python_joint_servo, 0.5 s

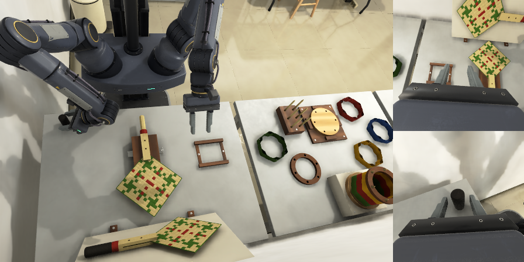R joints 6 46 22 117 -67 93 -4, 336 -287 43, -25 -75 -62, -95 32 0, 54. L joints -57 12 -47 112 -37 27 35, 512 180 226, 64 0 -76, 0 -100 0, 44. Torso joints 434. Base. Camera 835 -40 942, -39 25 -88, 20 96 19
right.servo_j([0.109, 0.808, 0.383, 2.043, -1.165, 1.624, -0.069])
right.gripper.move(0.054)
left.servo_j([-0.996, 0.209, -0.815, 1.963, -0.639, 0.465, 0.611])
left.gripper.move(0.044)
torso.move(0.434)
base.move(0.000, 0.000, 0.000)

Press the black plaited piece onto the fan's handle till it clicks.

right.servo_j([0.109, 0.808, 0.383, 2.042, -1.164, 1.624, -0.072])
right.gripper.move(0.015)
